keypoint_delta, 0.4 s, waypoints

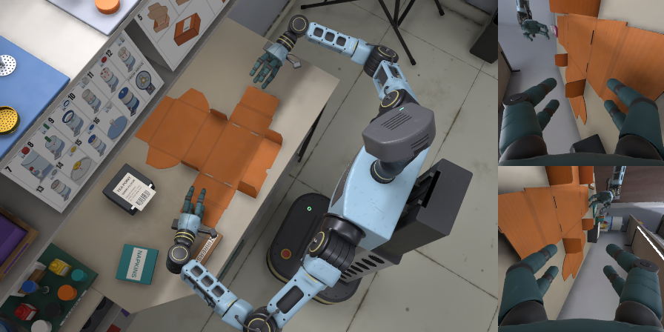R 100 1372 797, -58 32 -75, -19 -95 -26, 68, tips 19 -41 131, 19 43 131, -19 43 131, -19 -44 131. L -97 1426 384, 19 38 91, -7 93 -37, 70, tips 19 44 131, 19 -42 131, -19 -42 131, -19 45 131. Base. Camera 1491, 5 94 33, 100 -5 0

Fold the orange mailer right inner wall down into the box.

R444489394530516515533594509t500519500i500482500m500482500r500518500 L573489502559460505513498492t500491500i500508500m500508500r500491500 B500500500
